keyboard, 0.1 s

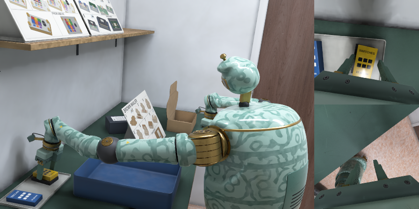R 310 591 1481, -1 100 0, 59 0 81, 40. L -402 647 1125, -19 98 5, 34 2 94, 67. Base. Camera 1499, 2 27 96, 100 -8 0

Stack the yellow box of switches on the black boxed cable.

L> r13 s2
